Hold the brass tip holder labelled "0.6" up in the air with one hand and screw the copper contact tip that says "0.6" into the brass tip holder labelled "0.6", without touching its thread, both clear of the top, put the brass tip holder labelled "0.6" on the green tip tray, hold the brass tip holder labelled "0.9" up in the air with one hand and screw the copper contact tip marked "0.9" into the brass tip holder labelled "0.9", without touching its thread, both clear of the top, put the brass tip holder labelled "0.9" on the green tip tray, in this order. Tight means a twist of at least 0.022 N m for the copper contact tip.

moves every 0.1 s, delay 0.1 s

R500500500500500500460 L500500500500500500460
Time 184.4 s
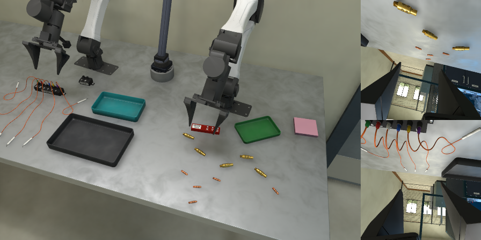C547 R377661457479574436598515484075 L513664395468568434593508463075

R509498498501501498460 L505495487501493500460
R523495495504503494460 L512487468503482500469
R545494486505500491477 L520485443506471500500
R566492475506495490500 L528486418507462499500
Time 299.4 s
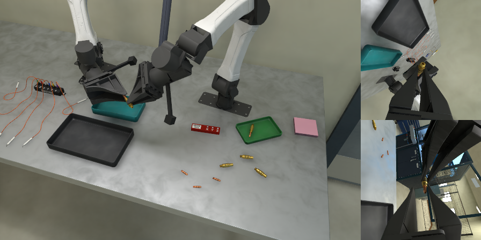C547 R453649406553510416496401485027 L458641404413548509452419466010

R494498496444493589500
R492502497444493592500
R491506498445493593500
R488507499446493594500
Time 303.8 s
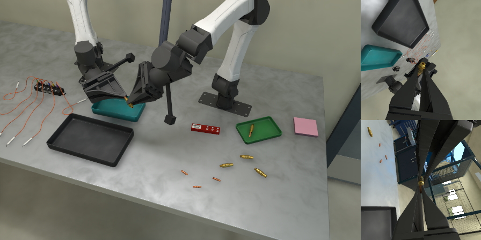C547 R453647405554510416476407473005 L458641404413548509452419466010

hold
R496500497493502511522
R494496496480501530500
R496497498468498550500
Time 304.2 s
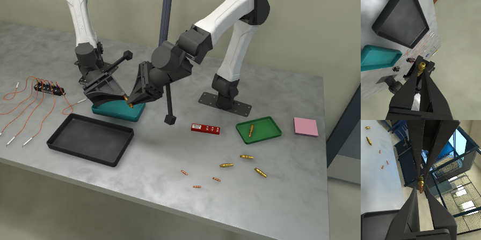C547 R453648405554510416468411469026 L458642404413548508452419466010

R500497500459494566500
R500494500451492577500
R498494498447492584500
R494498498445493589500
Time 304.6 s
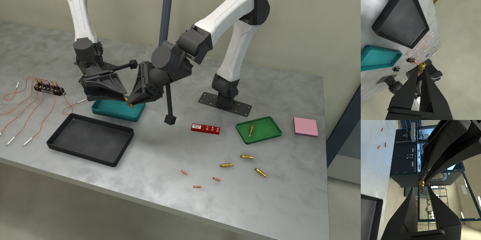C547 R453647406553509415513401498027 L458642404413548508452419466010

R494502498445493591500
R492507499446493593500
R489508499446493593500
R488501498444494593500
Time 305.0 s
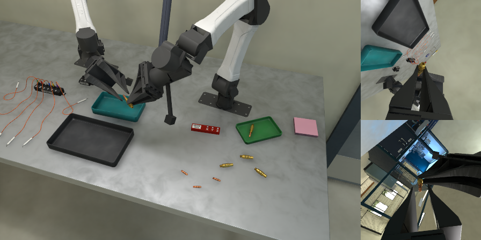C547 R453648407553508415570440539027 L458641404413548508452419466010

R488493495441495592500
R490494494441494592500
R491498494443494592500
R492499495443494592500
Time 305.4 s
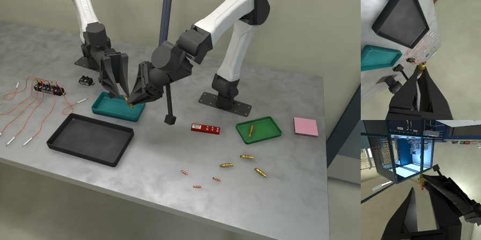C547 R453648406554507416581521554027 L458641404413548508452419466010

R494496496442494591500
R497496496442494590500
R499496498443494589500
R499495498446493583500
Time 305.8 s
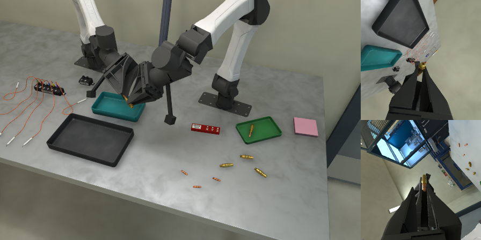C547 R452649406554508416537587532027 L458641404413548508452419466010

R498495499451493575500
R497498499461494560500
R496502499471495545500
R497503500
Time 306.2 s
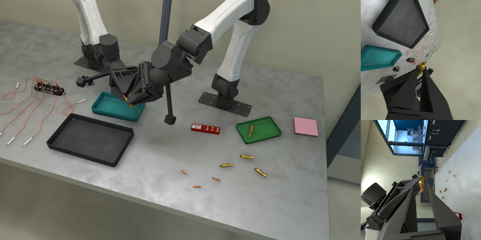C547 R452650405554510416477597497027 L458641404413548508452419466010

hold
hold
hold
R501500501507501488479
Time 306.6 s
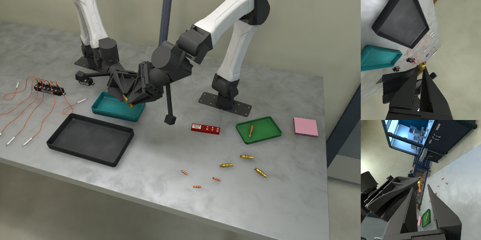C547 R451650405553510416461591486027 L458641404413548508452419466010

R503500501517503473500
R504503503530506454500
R505506504542508438500
R505505505551509427497
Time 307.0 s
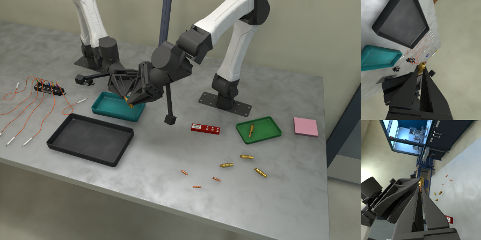C547 R452650405554509416476597495005 L458642404413548508452419466010

R506504507556509419500
R508501508559509414500
R510497510560508411504
R513492511559507409500
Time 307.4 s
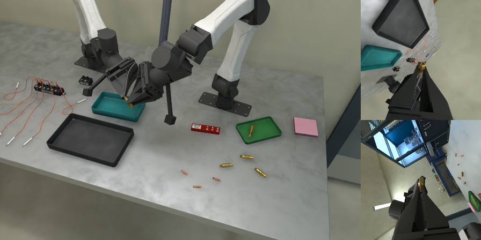C547 R452650406554510416537586534005 L458642404413548509452419466010

R514487510559507408500
R515484507558506408500
R514482504558506408500
R513479501557505408500
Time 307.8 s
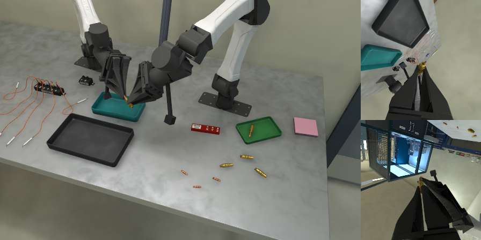C547 R453650407554510416581519555005 L458641404413548509452419466010

R510476500556505407500
R507479499556506408500
R503483499557507408500
R500484497556508409500
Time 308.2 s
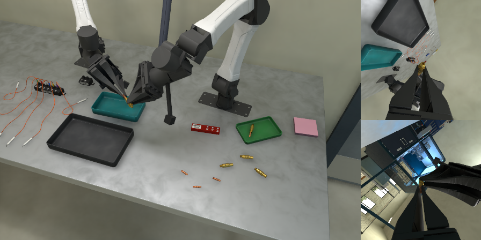C547 R453648407554510417569438537005 L458641404413548509452419466010

R497485496554509410500
R494489495551509415500
R493493495546509423500
R496499496538508438500
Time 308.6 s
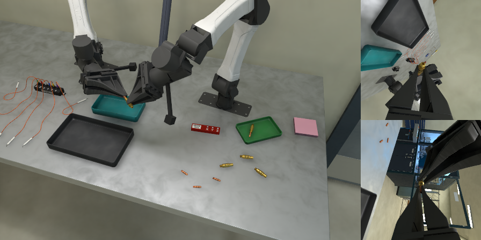C547 R453647406555510417511401495005 L458641404413548508452419466010

R499504498529506455500
R500505499520504470500
hold
R499506499
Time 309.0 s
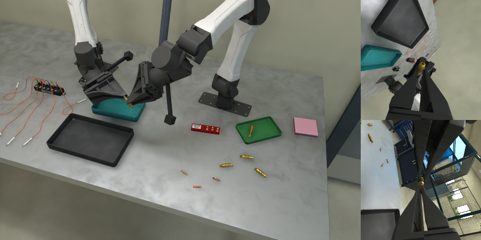C547 R453647406555510417471409470005 L458641404413548508452419466010

hold
R499505499501502499522
R496501497492502512500
R494497496482501527500
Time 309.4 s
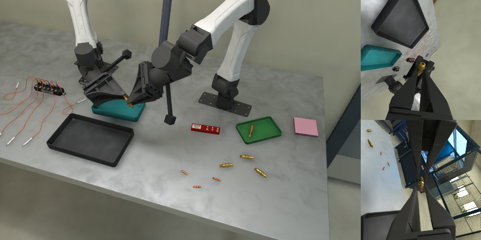C547 R453647405555510417466412467026 L458641404413548508452419466010

R497497498471497544500
R501498501463494559500
R500495500455492570500
R498494499450492577500
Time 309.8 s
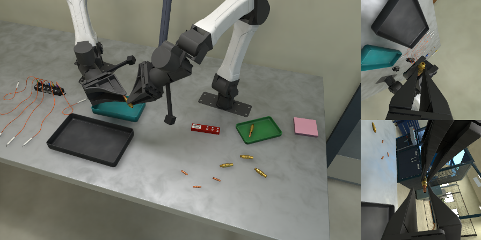C547 R453648406554511417493402483027 L458641404413548508452419466010

R496498499448492581500
R493502498448493583500
R493508500450493585500
R491511501450493585500
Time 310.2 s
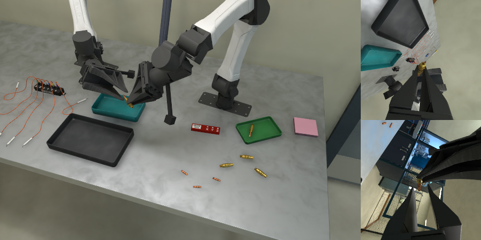C547 R453647407554508416551417525027 L458641404413548508452419466010

R490504499448494585500
R489497496446494584500
R489498493446494585500
R490501492447494585500
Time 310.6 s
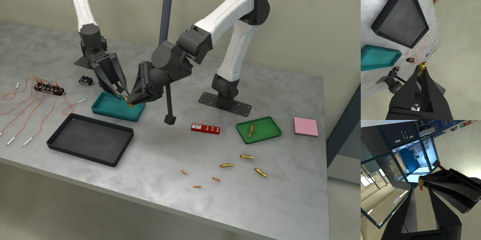C547 R453648407554508417583481552027 L458641404413548508452419466010

R491502493447494585500
R492500495447494585500
R493498496447493584500
R495497496447493582500
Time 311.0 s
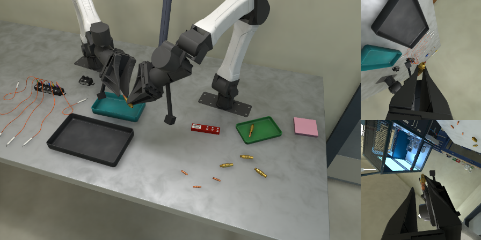C547 R452648406555509417566556549027 L458641404413548508452419466010

R497497497450493577500
R498498498454493570500
R498501499464494556500
R497503499474495542500
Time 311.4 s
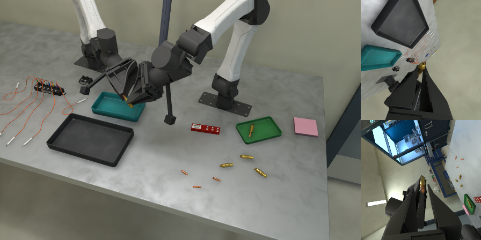C547 R452650405555511417514597522027 L458641404413548508452419466010

R497502499
hold
R498501500
hold
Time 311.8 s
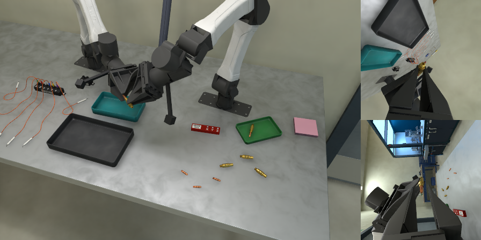C547 R451650405554511417488599506027 L458641404413548508452419466010

R499504501499500501473
R501502500507501488500
R502501500516503473500
R504500501527504456500
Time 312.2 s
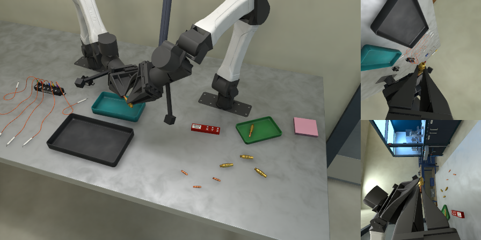C547 R451650405554511417488599505005 L458641404413548509452419467010

R504502502537506442500
R506501505545507431500
R508499507550507424500
R510496508552507420500
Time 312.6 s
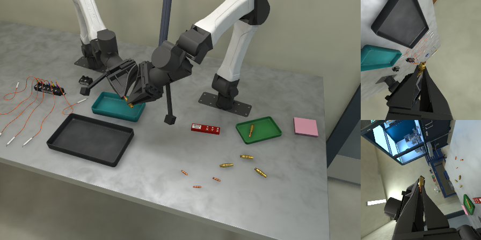C547 R451650405554510417528592529005 L458641404413548508452419466010

R511493508553507418500
R512495507555508417500
R513497506555508417500
R512491503554507416500
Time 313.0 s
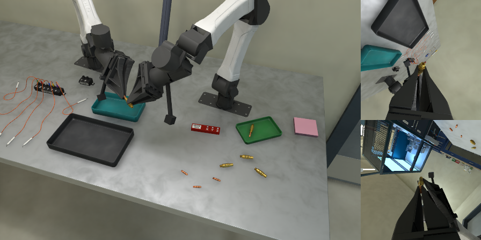C547 R452650406554509416575540553005 L458641404413548508452419466010

R511486502552506416500
R509488503552506416500
R506491503553507416500
R504491501553507416500
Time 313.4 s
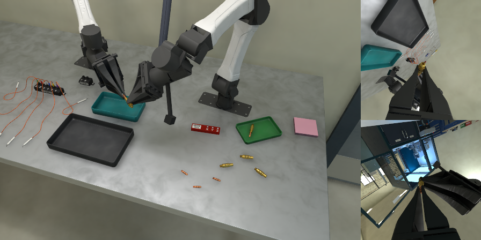C547 R453649407554509416580464548005 L458641404413548509452419466010

R502490500552508416500
R500489498551508417500
R498490497550509418500
R496492496547508423500
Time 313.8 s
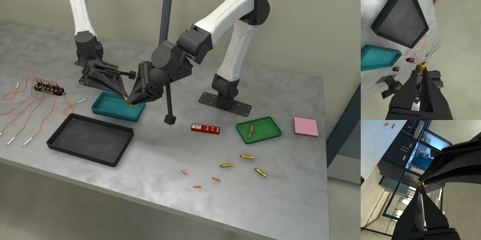C547 R453648407553509416539409515005 L458641404413548508452419466010

R495496496544508429500
R498500497536507443500
R501504499528506457500
R502505500
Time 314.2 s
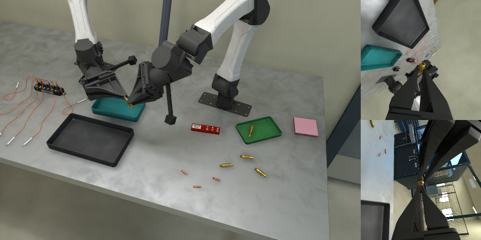C547 R453647406553510416486403480005 L458642404413548508452419466010

hold
R501505500
hold
R500504501504501495522
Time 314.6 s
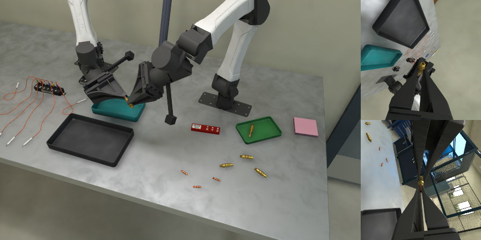C547 R453648406553511416470409470005 L458642404413548508452419466010

R497499505500500499500
R493495509496500502500
R492494510495499503500
hold
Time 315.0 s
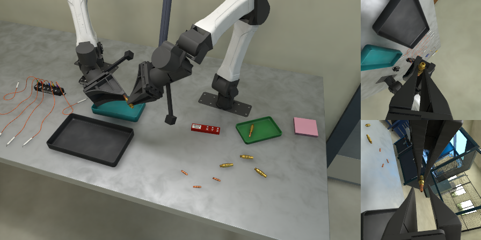C547 R453648406553511416469410469027 L459642404413548508452419466010

hold
hold
R486509517501502505500 L524505506504497492500
R473525532506505512500 L551513511508493482500
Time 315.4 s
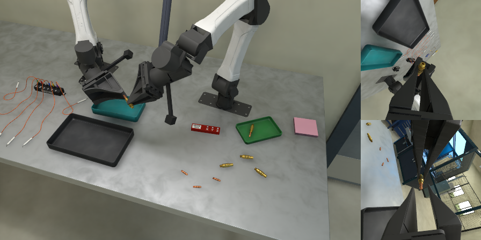C547 R451648407553510416470409470027 L459642404413548508452419466010

R453539553510507528500 L580520517512488474500
R435548568513507545500 L604522521515482469500
R425541571511504559500 L615525525518477468500
R419535569511500570500 L619530530521474469500
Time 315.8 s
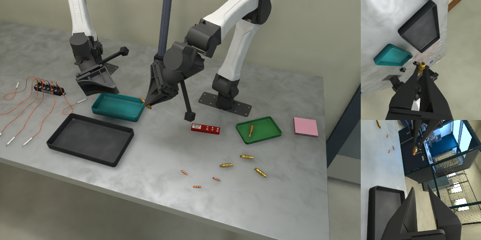C547 R441651418545520413485406470027 L475645406421561505444431454010

R418539567516492577500 L618533531524469472500
R417546565524484582500 L614533530525464475500
R418541559528475582500 L609534528527457479500
R419532556530465580500 L605536526528450484500
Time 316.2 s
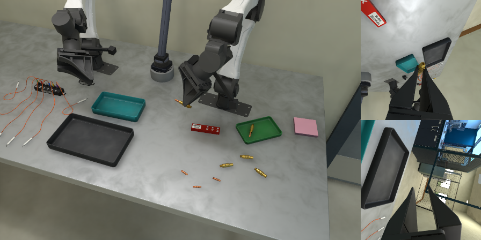C547 R419653430522543412539414468027 L504651409435576493451452428010

R423525551531456574500 L602536523528443489500
R428522544532450567500 L600536519526438494500
R439519535531450554500 L603538513521436497500
R451514526527455541500 L606542509517436500500
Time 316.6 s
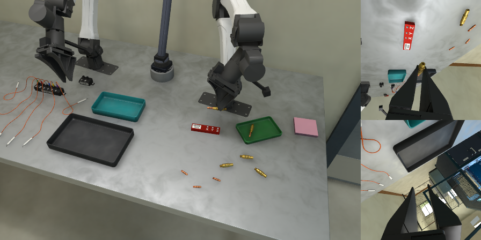C547 R399656438507570429588461471027 L534659411451585479496473404010

R465509517521465528500 L606548508514442502500
R476504510515476517500 L605553508510448502500
R485501506 L593558508506458501500
L577560508503468499500
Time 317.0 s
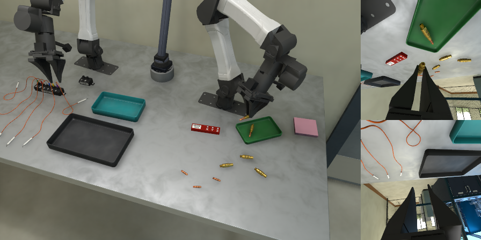C547 R390659441507583445599489496027 L561671414463587467552490415010

L554554508502479499500
L533544507501487499500
L519533505501493499500
L509524504
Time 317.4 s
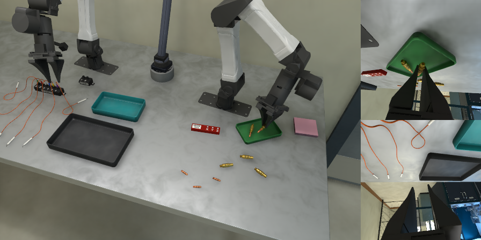C547 R389659442507585448600492500027 L575685417468587463570495429010

L504517503501498500500
L501513504
L500512504
hold
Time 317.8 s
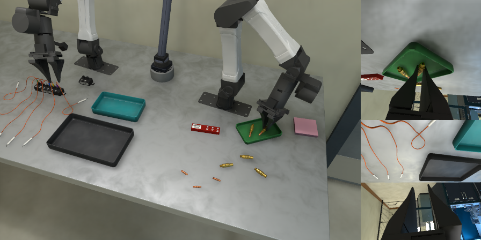C547 R389659442507585448600492501027 L576688417470587462571494430010

hold
L500503501501500500513
L501494499500501499500
L498489501501501500500
L495483504502501502500
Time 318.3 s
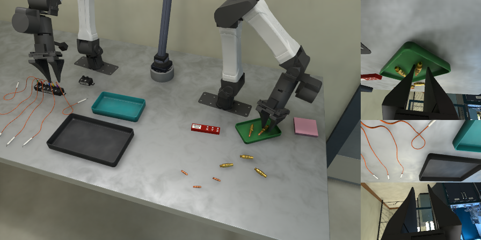C547 R389659442507585448600492501027 L577688416470587461571493430023

L493474507502500503500
L494463510502499503500
L499447519502496502500
L505435528502492501500
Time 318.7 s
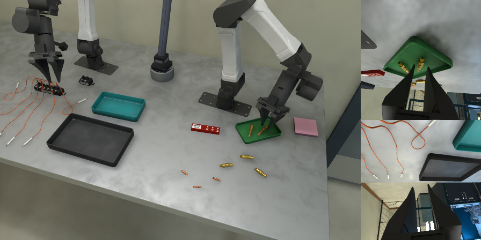C547 R389659442507585448600492501027 L576684417468587462571495430023

L514436535502488501500
L519445539502486500500
L518461536502487501500
L514476530502490501500
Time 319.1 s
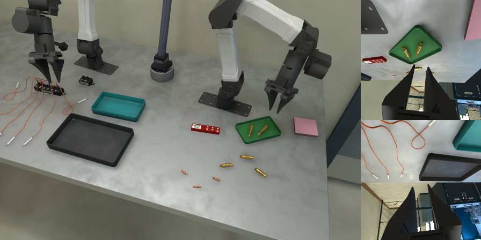C547 R389659442507585448600492501027 L581668423475587457579492439023

L508487520
hold
L502497507
hold
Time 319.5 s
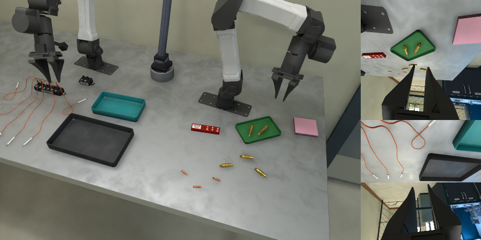C547 R389659442507585448600492501027 L585662429479587456584493446023

hold
hold
hold
hold
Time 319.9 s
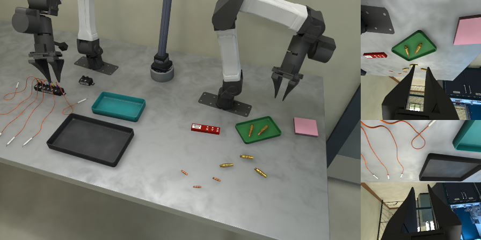C547 R389659442507585448600492501027 L584662430478587456584494446023

hold
hold
hold
hold
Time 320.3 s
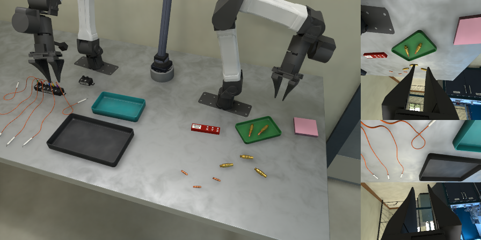C547 R389659442507585448600492501027 L584662430478587456584494446023

hold
hold
hold
hold
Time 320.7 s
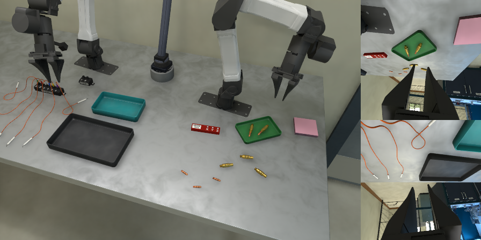C547 R389659442507585448600492501027 L584662430478587456584494446023

done
